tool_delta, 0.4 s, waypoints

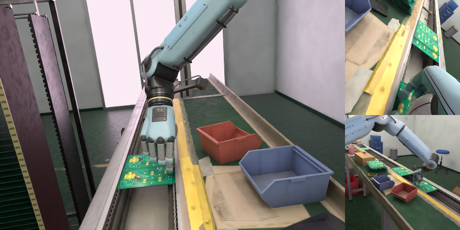R -33 287 535, 0 100 0, -7 0 -100, 10, tips 15 30 125, 15 65 125, 6 43 74, -10 40 66, -21 39 60. Camera 302, -3 30 95, 100 10 0

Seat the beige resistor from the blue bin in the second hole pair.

R500500501500500500491t500507500i500494501m500500500r500500501l500500500
